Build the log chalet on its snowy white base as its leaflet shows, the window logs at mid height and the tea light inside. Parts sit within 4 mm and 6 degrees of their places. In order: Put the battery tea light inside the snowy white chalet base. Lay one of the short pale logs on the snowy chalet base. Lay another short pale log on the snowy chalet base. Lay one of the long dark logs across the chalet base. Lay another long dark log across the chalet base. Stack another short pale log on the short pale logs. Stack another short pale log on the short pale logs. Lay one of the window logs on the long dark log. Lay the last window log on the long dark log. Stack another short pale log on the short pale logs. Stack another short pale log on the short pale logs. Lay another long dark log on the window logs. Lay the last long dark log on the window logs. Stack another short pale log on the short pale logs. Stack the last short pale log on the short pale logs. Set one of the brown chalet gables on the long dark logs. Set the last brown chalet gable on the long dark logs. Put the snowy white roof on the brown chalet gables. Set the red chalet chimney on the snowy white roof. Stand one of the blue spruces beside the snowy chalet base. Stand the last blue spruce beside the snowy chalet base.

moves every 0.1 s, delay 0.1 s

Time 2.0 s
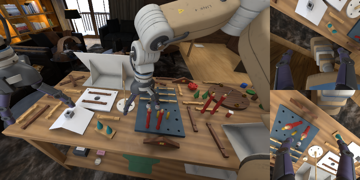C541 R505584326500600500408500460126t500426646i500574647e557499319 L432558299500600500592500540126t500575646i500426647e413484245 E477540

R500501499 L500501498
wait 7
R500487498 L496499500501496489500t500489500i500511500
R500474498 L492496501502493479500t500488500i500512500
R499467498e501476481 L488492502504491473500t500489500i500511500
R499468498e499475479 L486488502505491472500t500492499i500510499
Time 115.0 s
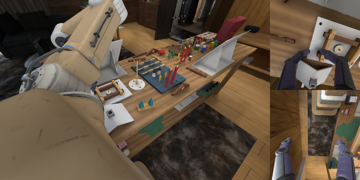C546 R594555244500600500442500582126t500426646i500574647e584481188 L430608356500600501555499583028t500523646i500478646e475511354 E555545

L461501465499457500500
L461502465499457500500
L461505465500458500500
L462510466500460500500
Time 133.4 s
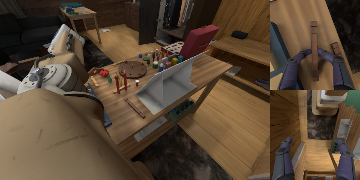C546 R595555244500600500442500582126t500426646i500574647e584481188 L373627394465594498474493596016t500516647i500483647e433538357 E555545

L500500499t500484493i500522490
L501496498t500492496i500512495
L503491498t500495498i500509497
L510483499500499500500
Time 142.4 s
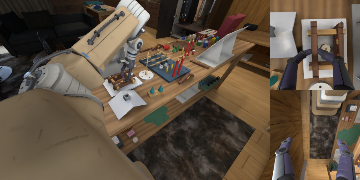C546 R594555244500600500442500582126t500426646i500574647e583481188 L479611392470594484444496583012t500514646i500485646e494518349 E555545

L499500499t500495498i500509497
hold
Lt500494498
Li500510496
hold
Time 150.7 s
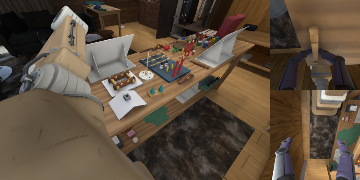C546 R595555244500600500442500582126t500426646i500574647e584481189 L423626312519594472583500556012t500515645i500487646e440525358 E555545

L507484515t500485493
L514483528t500486494i500522490e533476500
L520485541
L523487550
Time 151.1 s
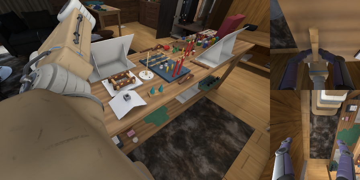C546 R595555244500600500442500582126t500426646i500574647e584481189 L427620320518594472583501556012t500515645i500487646e448520358 E555545

L524489554
L525490555
L525490555
L525490555
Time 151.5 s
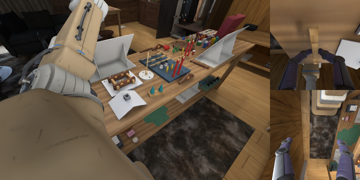C546 R594555244500600500442500582126t500426646i500574647e584481188 L437615343518594471583501556012t500515645i500487646e462511356 E555545

L526490556
L526490555i500521490
L526489556501500499500e486494498
L525490554
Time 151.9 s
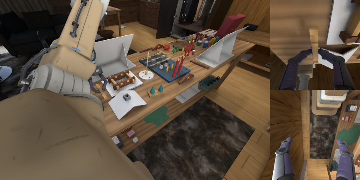C546 R594555244500600500442500582126t500426646i500574647e584481188 L447610367518594471583501556012t500515645i500487646e464508355 E555545

L525491554
L522494548
L517499539
L511505525
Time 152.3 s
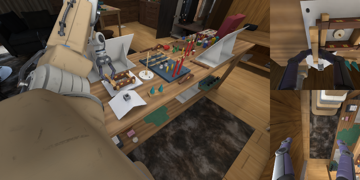C546 R594555244500600500442500582126t500426646i500574647e584481188 L457607388519594471583501556012t500515645i500487646e456511356 E555545

L506508512
L502506503
L500503500
hold
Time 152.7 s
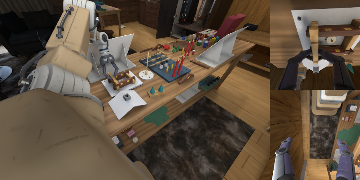C546 R594555244500600500442500582126t500426646i500574647e584481188 L459609393519594472583500556012t500515645i500487646e453517358 E555545

hold
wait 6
L500501497
L501503496500502500500
L502505496
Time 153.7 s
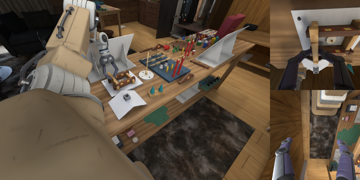C546 R594555244500600500442500582126t500426646i500574647e584481188 L459609393519594472583500556012t500515645i500487646e453517358 E555545

L502505497500502500500
L501505498
L500505498
L499505498
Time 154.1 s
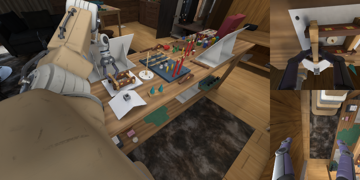C546 R594555244500600500442500582126t500426646i500574647e584481188 L460611393518594471584500554012t500515645i500487646e454518358 E555545

L500505498
L500505499
L500505499
L500504498
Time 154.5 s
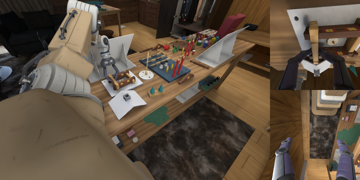C546 R594555244500600500442500582126t500426646i500574647e584481188 L460613393518594471584500554012t500515645i500487646e454520359 E555545

L500502498
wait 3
L500502499
L500502500500499500500
hold
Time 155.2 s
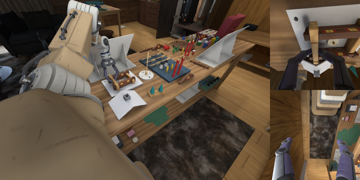C546 R594555244500600500442500582126t500426646i500574647e584481188 L460614393518594471584500554012t500515645i500486646e454520359 E555545

Li500522490
hold
hold
L500500499
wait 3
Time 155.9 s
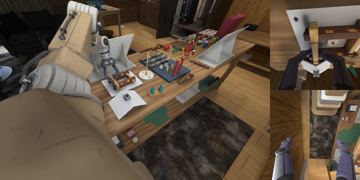C546 R594555244500600500442500582126t500426646i500574647e584481188 L460614393519594471584500555012t500515645i500487646e453521359 E555545

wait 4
Lt500490496i500517493
Lt500497499i500506498
Lt500501500i500499500
Lt500503500i500497500
Lt500505500i500495500
Lt500507500i500492500
Lt500505500
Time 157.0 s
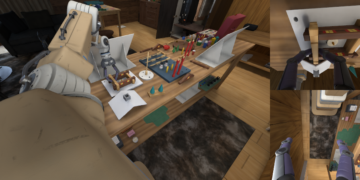C546 R594555244500600500442500582126t500426646i500574647e584481188 L460614393519594471584500555018t500519646i500483646e453521359 E555545

Lt500502500i500496500
L500499498
L499496498
L499491498501500501500
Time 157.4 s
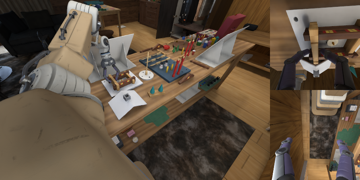C546 R594555244500600500442500582126t500426646i500574647e584481188 L460614393519594471584500555029t500523646i500477646e453520359 E555545

L500479498505500504500
L501466497509499507500
L502455496514498509500
L502453496517498511500
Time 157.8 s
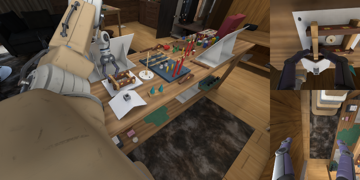C546 R595555244500600500442500582126t500426646i500574647e584481188 L460606393514597478583501555029t500523646i500477646e461511356 E555545

L501460497516498511500
L500474497511498508500
L499488498505499504500
hold
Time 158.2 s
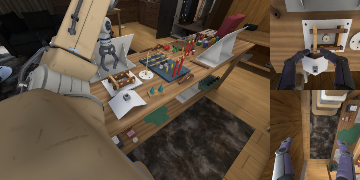C546 R594555244500600500442500582126t500426646i500574647e583481189 L460590393501600499581500558029t500523646i500477646e478495345 E555545

hold
hold
hold
hold
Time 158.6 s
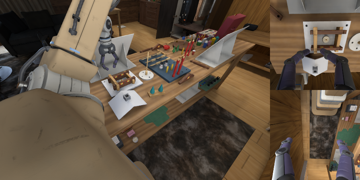C546 R594555244500600500442500582126t500426646i500574647e584481188 L460589393500600500581500558029t500523646i500477646e479495344 E555545

hold
L500501498
hold
hold
L500500499
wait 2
B502500500
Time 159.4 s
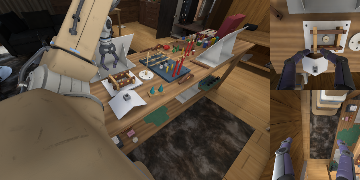C546 R594555244500600500442500582126t500426646i500574647e584481188 L460589393500600500581500558029t500523646i500477646e479495344 E555545

B505500500
B509501500
B512501500
B514501500
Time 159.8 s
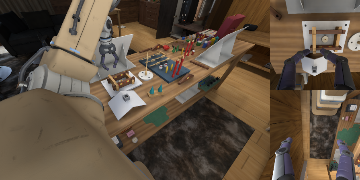C546 R594555244500600500442500582126t500426646i500574647e584481189 L460589393500600500581500558029t500523646i500477646e480495345 E555545

B516501500
B520501500
B523501500
B525501500
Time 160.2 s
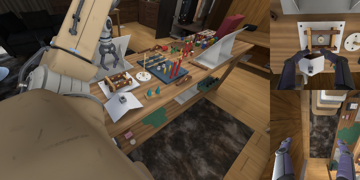C546 R594555244500600500442500582126t500426646i500574647e584481188 L460589393500600500581500558029t500523646i500477646e480495344 E555545

B527502500
B530502500
B533502500
B535502500
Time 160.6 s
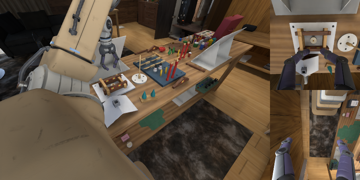C546 R594555244500600500442500582126t500426646i500574647e584481188 L460589393500600500581500558029t500523646i500477646e480495344 E555545

B538502500
B539502500
B542502500
B543502500
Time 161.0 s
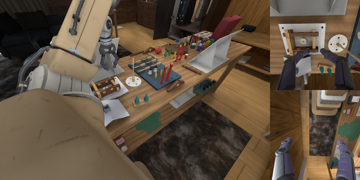C546 R594555244500600500442500582126t500426646i500574647e584481188 L460589393500600500581500558029t500523646i500477646e479495344 E555545

B544502500
B546503500
B547503500
B549503500
